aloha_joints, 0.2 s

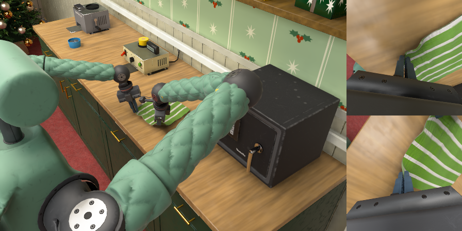R joints 102 4 -121 91 -85 44 -45, 750 238 38, 14 25 -96, 74 62 27, 3. L joints 81 66 -97 102 91 -62 -100, 764 418 16, 12 -25 -96, 71 -65 26, 4. Torso joints 719. Camera -107 -620 983, 60 53 -60, 66 -75 -1
[1.418, 1.159, -1.685, 1.779, 1.588, -1.084, -1.739, 0.04, 1.785, 0.064, -2.111, 1.593, -1.483, 0.776, -0.790, 0.03, 0.719]

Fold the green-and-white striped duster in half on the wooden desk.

[1.436, 1.176, -1.685, 1.796, 1.585, -1.136, -1.732, 0.06, 1.803, 0.046, -2.107, 1.602, -1.459, 0.815, -0.735, 0.02, 0.719]
